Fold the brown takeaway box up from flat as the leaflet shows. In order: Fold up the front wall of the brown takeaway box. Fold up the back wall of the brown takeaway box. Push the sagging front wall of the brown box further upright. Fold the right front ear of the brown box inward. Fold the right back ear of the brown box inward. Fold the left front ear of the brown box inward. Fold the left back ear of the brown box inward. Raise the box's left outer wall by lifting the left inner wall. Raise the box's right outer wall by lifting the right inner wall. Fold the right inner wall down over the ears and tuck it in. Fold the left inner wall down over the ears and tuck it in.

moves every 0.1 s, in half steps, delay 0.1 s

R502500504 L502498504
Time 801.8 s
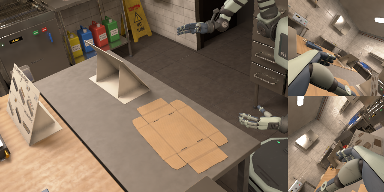C535 R529671618438487423421509561081t513490603i518589604m503590605r489590602e617623628 L575710497448500585585510552080t513510603i518411604m503411605r489410602e678679476

R502494504e497496499 L502492504
R502480504e497482499 L502478504e497480499
R502464506e499466498 L501462502e497464499
R502456506e500460496 L502454504e498458501
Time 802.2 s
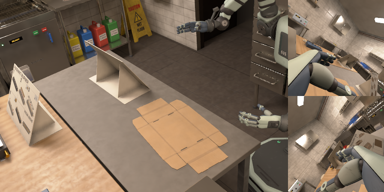C535 R529668618438487423421509561081t513490603i518589604m503590605r489590602e617621628 L575707497448500585585509552080t513510603i518411604m503411605r489410602e678677476

R502458504e497460497 L502456504e496458500
R502470504e491468499 L502468504e496468500
L501486502
hold
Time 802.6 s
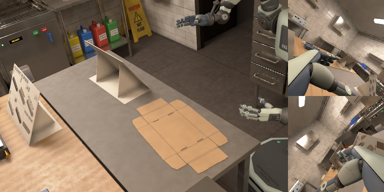C535 R529661618438487423421509561081t513490603i518589604m503590605r489590602e617613628 L575699498448500585585509552080t513510603i518411604m503411605r489410602e678669476

hold
hold
hold
B501500500
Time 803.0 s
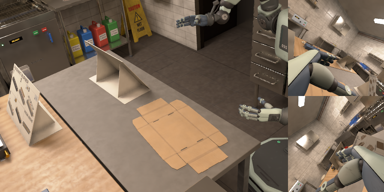C535 R529661618438487423421509561081t513490603i518589604m503590605r489590602e617612628 L575699497448500585585509552080t513510603i518411604m503411605r489410602e678669476

B508500502
B518501505
B530501508
B540501510
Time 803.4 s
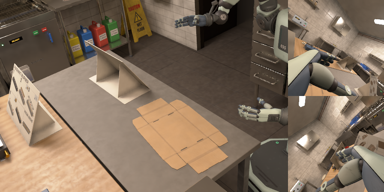C535 R526660616439486422421509561081t513490603i518589604m503590605r489590602e614612626 L573698495447500585585510553080t513510603i518411604m503411605r489410602e676669474

B547501511
B551502512
B552502513
B551502513
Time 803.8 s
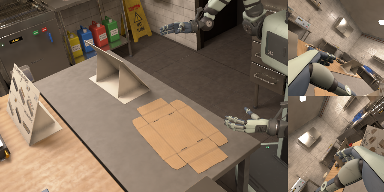C535 R505661601441487420419509558081t513490603i518589604m503590605r489590602e596613616 L557699482444500583583509555080t513510603i518411604m503411605r489410602e663669466

R507496506 B546502512
B539502510
B530501507
B519500504
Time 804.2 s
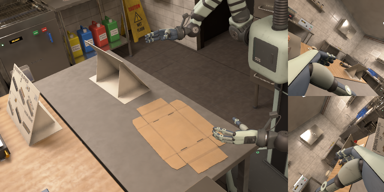C535 R489661587444487418417509555081t513490603i518589604m503590605r489590602e578612605 L544700470442500581581509558080t513510603i518411604m503411605r489410602e651669457

hold
hold
hold
hold
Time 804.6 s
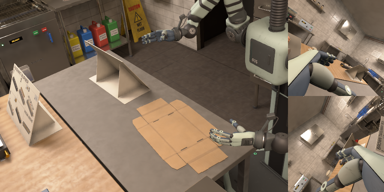C535 R487661586444486418417509555081t513490603i518589604m503590605r489590602e574612603 L543699469441500581581510558080t513510603i518411604m503411605r489410602e648669455

hold
hold
hold
hold
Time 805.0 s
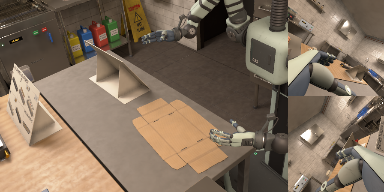C535 R486661585445487418417509555081t513490603i518589604m503590605r489590602e574612602 L542699468441500581581509558080t513510603i518411604m503411605r489410602e647669455

hold
hold
hold
Rt506503501i500503499m500501500
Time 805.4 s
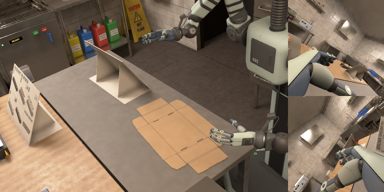C535 R487661586444487418417509555081t513490603i518589604m503590605r489590602e574612603 L543699469441500581581509558080t513510603i518411604m503411605r489410602e647669455

Rt531522501i501508497m500508499r500503499
Rt549548489i503521488m500519496r499511496
Rt544570472i504527481m500530487r497524487
Rt512577460i504524481m500529483r496526483
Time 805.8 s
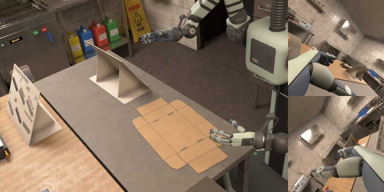C535 R487661586444487418417509555073t551517602i519601598m503602604r489596600e574612603 L542699469441500581581509558080t513510603i518411604m503411605r489410602e647669455

Rt491556467i502515486m500517489r497519486
Rt483532481i501504496m500510491r498508494
Ri500498501m501503497
Rt495503499i499482511m501492505r500495504
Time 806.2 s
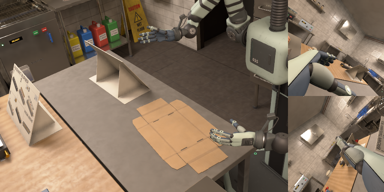C535 R487661586444487418417509555027t553584564i522620583m503626588r485620585e574612603 L542699469441500581581509558080t513510603i518411604m503411605r489410602e647669455

Rt500498502i498463511m501470513r502480511
Rt502496503i498456503m500453508r503461509
Rt504495503i498466495m500456499r503457502
Rm500472494r502468495
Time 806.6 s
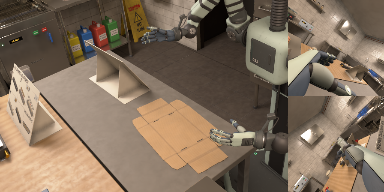C535 R487661586444487418417509555000t551583565i520578593m504590600r488591597e574612603 L542699469441500581581509558080t513510603i518411604m503411605r489410602e647669455

Ri500494497
Ri500498499m500496498r500494496
Rr500497497
Rr500498498 L500498504498500501500
L494502511493500499500
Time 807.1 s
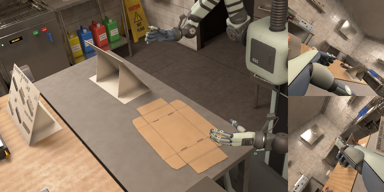C535 R487661586444487418417509555000t554580567i519568588m504571593r489567590e574612602 L542699469441500581581509558080t513510603i518411604m503411605r489410602e647669455

L486510523483502496500e487498499
L477518538471504497500e478494501
L470528552459506496500e472492501
L465536565448510496500e464488502
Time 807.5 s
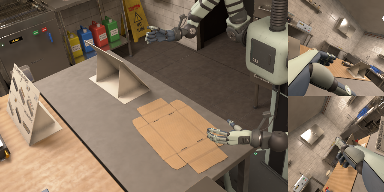C535 R487661586444487418417509555000t554580567i519568588m504571593r489566589e574612603 L540702473443510581582515556080t513510603i518411604m503411605r489410602e645668455

L468544577439514496500e460486504
L471550584431518497500e455486506
L477554588425524498500e453488507
L486556589422530501500e454486509
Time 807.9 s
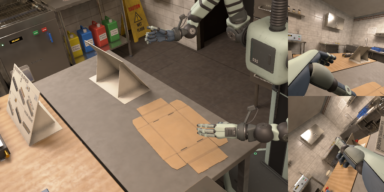C535 R487661586444487418417509555000t554580567i519568588m504571593r489566589e574612602 L533712487451545575587533537080t513510603i518411604m503411605r489410602e637665456

L495556585423536503500e450488511
L504554579425538504500e453490512
L510548568430538504500e457492512
L513542555439536505500e462494512
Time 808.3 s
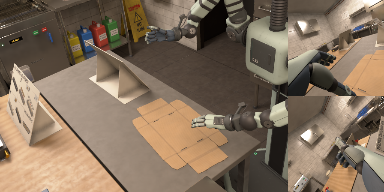C535 R487661586444487418417509555000t554580567i519568588m504571593r489566589e574612603 L532727505467583545590543487080t513510603i518411604m503411605r489410602e625663459

L513532545449534507500e468494512
L513522536459528507500e475498508
L510514522473520503500e483500505
L506506513486510502500e487496506
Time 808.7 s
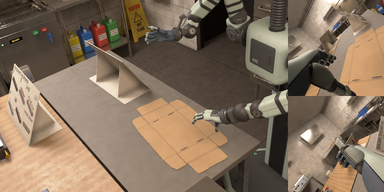C535 R487661586444487418417509555000t554580567i519568588m504571593r489566589e574612602 L534734513471593523582537456080t513510603i518411604m503411605r489410602e621662460

Le493498503
hold
hold
hold
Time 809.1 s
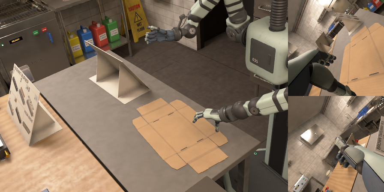C535 R487661586444487418417509555000t554580567i519568588m504571593r489566589e574612603 L534735514471594518580534450080t513510603i518411604m503411605r489410602e619662461

hold
hold
L503498503
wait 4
R502508499504500498500
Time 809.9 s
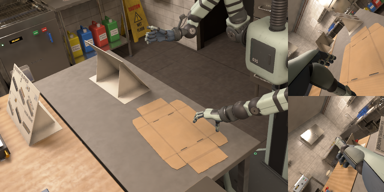C535 R487661586444487418417509555000t554580567i519568588m504571593r489566589e574612603 L535734514471594518580534450080t513510603i518411604m503411605r489410602e620662461

R499524492509498496500e486504502
R497544484517494495500e471504513
R498562475525492492500e461510517
R499580468532488488500e455514517
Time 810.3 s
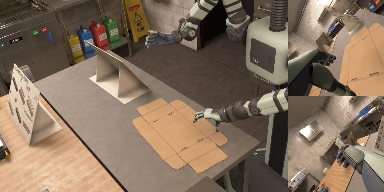C535 R486668583446496416416506553000t554580567i519568588m504571593r489566589e571613604 L535735514471594518580534450080t513510603i518411604m503411605r489410602e620662461

R504594459538484488500e444518522
R512606451543480488500e436524528
R520614446546474491500e431530532
R530616443549468492500e428538535
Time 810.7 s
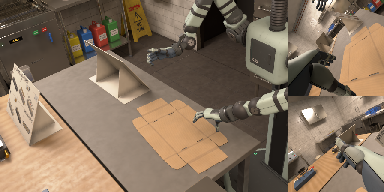C535 R488690573458525413410500543000t554580567i519568588m504571593r489566589e560616608 L535734514471594518580534450080t513510603i518411604m503411605r489410602e620662461

R538612442550464496500e426544541
R545604443548460501500e427550547
R549594446547458504500e430562550
R548582449544456507500e436564554
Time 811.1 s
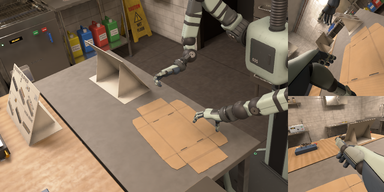C535 R497714560482556419402490516000t554580567i519568588m504571593r489566589e545625617 L535735514471594518580534450080t513510603i518411604m503411605r489410602e620662461

R544566455540456513500e440570558
R537554464537456519500e447576560
R526540474534458523500e457576562
R513528484530462524500e467576564
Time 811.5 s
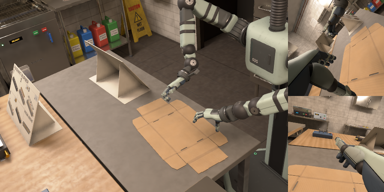C535 R506729551498578438405479476000t554580567i519568588m504571593r489566589e530644633 L535734514471594518580534450080t513510603i518411604m503411605r489410602e620662461

R500520496529466527500e477574567
R491514508527468528500e486570565
R482508519527472528500e496564561
R476506526524478526500e500560556
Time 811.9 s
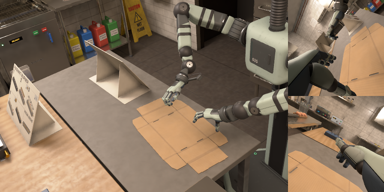C535 R504733552494589454419469450000t554580567i519568588m504571593r489566589e527658647 L534734514471594518580534450080t513510603i518411604m503411605r489410602e620662461

R472504532524482525500e506554554
R470504537523484523500e510544548
R473502538520486522500e512536538
R476502536516490517500e512530532
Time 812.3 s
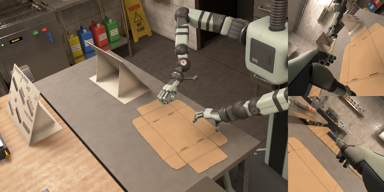C535 R498734559485593466430466437000t554580567i519568588m504571593r489566589e529667655 L534734514471594518580534450080t513510603i518411604m503411605r489410602e620662461

R481500532514492513500e510522524
R485500526511494510500e506516515
R492500517507498506500e503510507
hold
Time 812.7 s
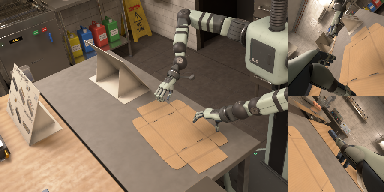C535 R493735565478594474437466431000t554580567i519568588m504571593r489566589e531672661 L534734514471594518580534450080t513510603i518411604m503411605r489410602e620662461

hold
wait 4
R504496500
hold
hold
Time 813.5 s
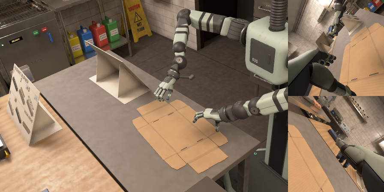C535 R493734566477594475437466431000t554580567i519568588m504571593r489566589e532672662 L534734514471594518580534450080t513510603i518411604m503411605r489410602e620662461

hold
L490522522496508495500
L475548543492516491500
L464562559490520487500
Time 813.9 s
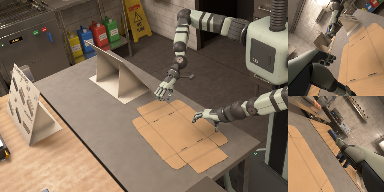C535 R494734566477594475437466431000t554580567i519568588m504571593r489566589e532672662 L533738517474595517578531447080t513510603i518411604m503411605r489410602e617662462

L462564562490520487500
L464566563488520488500
L468564562488522488500
L469560559488520488500
